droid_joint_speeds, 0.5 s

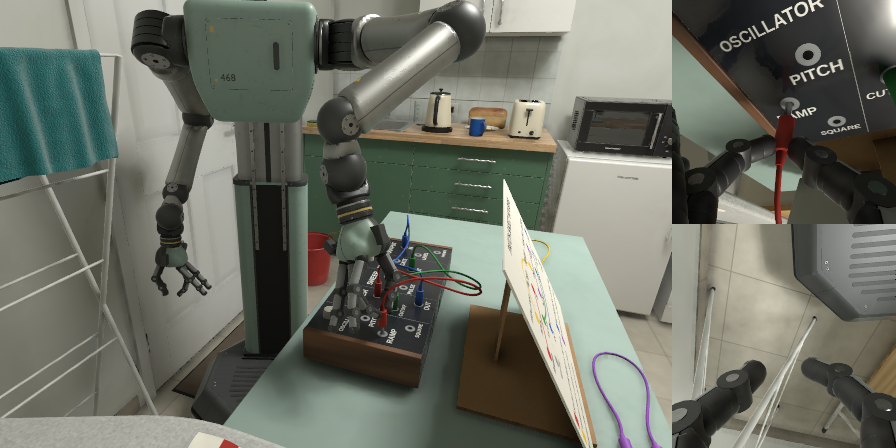R joints -57 1 6 107 -5 -42 -88, 87 -277 627, 13 -5 -99, 1 100 -5, 25, tips 0 -22 145, 23 102 129, 0 20 147, -23 102 129. L joints 97 34 -124 99 -65 -27 104, 606 290 910, 38 28 -88, -63 78 -3, 6, tips 0 11 143, 23 -84 143, 0 -12 146, -23 -79 144. Torso joints 807. Base. Camera 1181 210 1281, -93 1 -36, 0 100 1

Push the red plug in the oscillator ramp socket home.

[0.00, 0.00, 0.00, 0.00, 0.00, -0.01, 0.00, 0.80, 0.000, 0.000, 0.000, 0.000, 0.000, 0.000, 0.000, 0.000, 0.000, 0.000, 0.000, 0.000, -0.05, -0.02, -0.01, -0.04, 0.04, -0.02, -0.02, 1.00, 0.000, 0.000, 0.000, 0.000, 0.000, 0.000, 0.000, 0.000, 0.000, 0.000, 0.000, 0.000, -0.001, 0.000, 0.000, 0.002]
